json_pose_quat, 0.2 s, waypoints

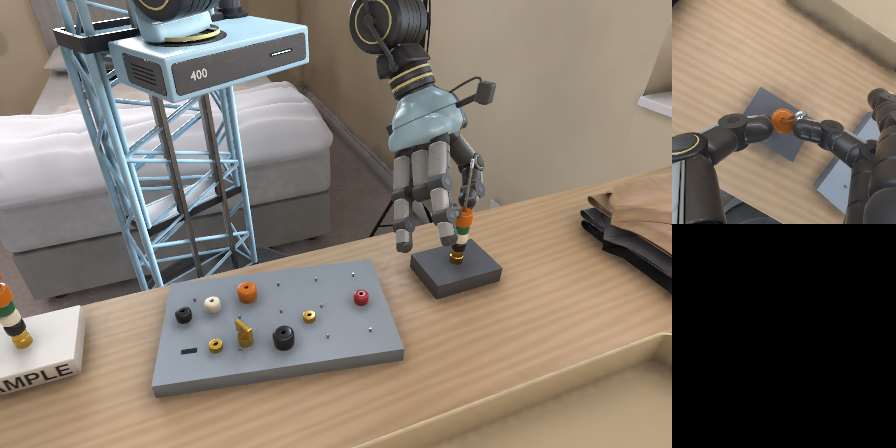R 697 -1 117, 57 -8 -82, 1 -99 10, 18, tips 0 -23 158, 30 94 177, 0 19 161, -30 106 172. Camera 929 -522 466, -56 61 -56, 75 66 -2
{"arm": {"position": [0.697, -0.001, 0.117], "rotation": [0.047, 0.953, 0.018, 0.297], "gripper": 0.018, "thumb": [0.000, -0.023, 0.158], "index": [0.030, 0.094, 0.177], "middle": [0.000, 0.019, 0.161], "ring": [-0.030, 0.106, 0.172]}}

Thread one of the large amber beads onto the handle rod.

{"arm": {"rotation": [0.046, 0.954, 0.018, 0.297], "gripper": 0.020, "thumb": [0.000, -0.024, 0.158], "index": [0.030, 0.095, 0.176], "middle": [0.000, 0.019, 0.160], "ring": [-0.030, 0.107, 0.172]}}
